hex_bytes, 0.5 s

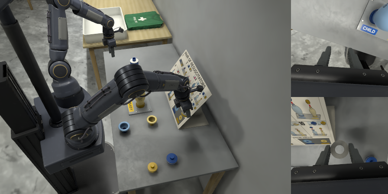R 203 835 701, 28 96 7, 24 0 -97, 45. L -236 807 1191, 0 100 0, 44 0 -90, 42. Base. Camera 1749, -1 72 70, 100 1 0

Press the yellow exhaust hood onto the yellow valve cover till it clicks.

5D43A949284A7856C7B618007FB8028008008009EC800800800
